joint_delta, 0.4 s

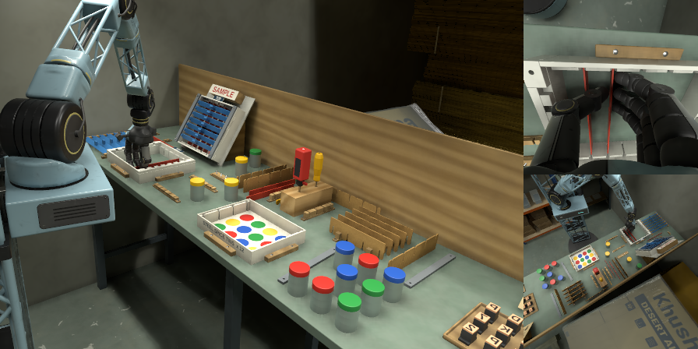R joints -57 52 4 93 1 32 -43, 418 643 33, -2 8 -100, -20 98 8, 7, tips 0 -15 176, 30 15 178, 0 15 178, -30 15 178. Torso joints 594. Base. Camera 17 -1020 672, 47 80 -37, 87 -48 6

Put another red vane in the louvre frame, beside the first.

R500500500500500500500535t500481500i500518500m500519500r500519500
